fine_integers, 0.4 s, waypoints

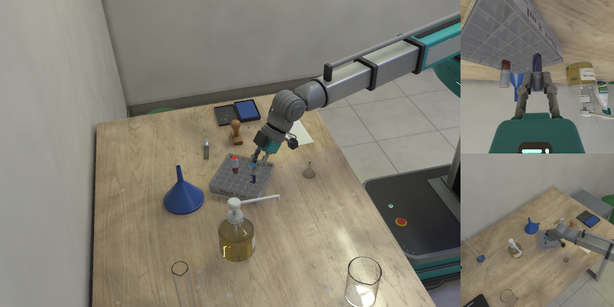R 887 324 83, 56 22 -80, -38 93 -1, 16. Camera 1092 1304 958, -11 -77 -63, -98 20 -6
88652,32361,8294,-4835,24596,1492,1581

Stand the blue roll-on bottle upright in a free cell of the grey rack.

88697,32375,7467,-4836,24596,1491,39
